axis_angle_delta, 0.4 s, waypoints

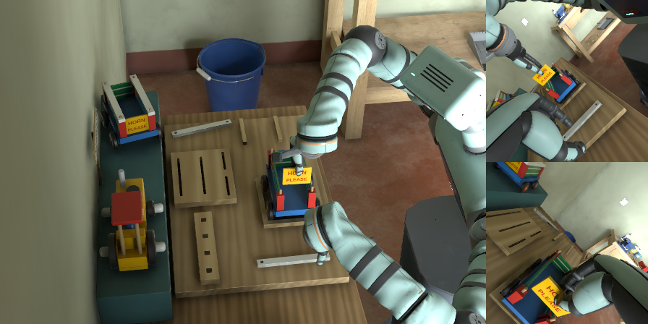R 511 1 182, 0 0 -100, 5 -100 0, 0, tips 13 33 104, 17 45 105, 3 46 105. L 498 219 157, 0 0 -100, -7 100 0, 15, tips 13 -20 104, 13 -59 105, 5 -37 62. Base. Camera 714 1273 1339, -5 -75 -66, -100 7 0

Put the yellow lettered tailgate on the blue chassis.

right position: 0.0 0.1 -0.4; rotation: 0.64 -0.09 -0.76 0.7; thumb: 0.1 1.1 -0.4; index: -0.1 -0.8 -0.3; middle: 0.0 -0.4 -0.2
left position: 0.0 0.0 0.0; gripper: 1.5; thumb: 0.0 0.0 0.0; index: -0.1 0.0 0.0; middle: 0.0 0.0 0.0
base: 0.0 0.0 0.0
